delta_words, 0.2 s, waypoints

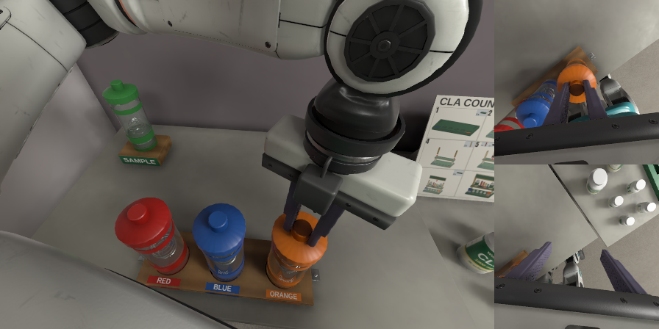R 394 232 90, 0 100 1, 63 1 -78, 100. L 82 292 136, 0 100 1, 81 0 -59, 28. Base. Head 21 48. Camera 508, 0 74 67, 100 0 0

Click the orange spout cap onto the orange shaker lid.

R right 0 L up 3 tipaway 0 open 18
